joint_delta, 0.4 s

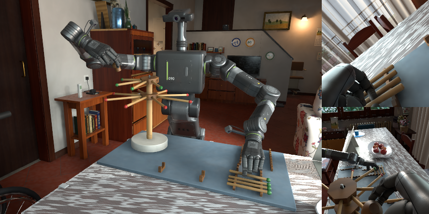R joints 98 44 -68 63 136 -94 -13, 490 -200 409, -51 39 -76, 53 84 8, 30, tips 15 25 125, 24 70 125, 6 69 126, -10 43 56, -22 42 51. L joints 46 55 -58 79 38 -22 34, 621 371 27, 35 -4 -93, -93 11 -36, 0, tips 18 -36 106, 19 -56 107, 7 -44 66, -10 -40 58, -21 -40 53. Torso joints 271. Base. Camera 1423 279 476, -93 -27 -24, -28 96 1

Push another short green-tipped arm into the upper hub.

R500500500501500500500485t501512497i499495498m500494498r500499500l500500500 L571549516645557332506501t501495497i501505498m500499497r499498498l500499499 B500500500
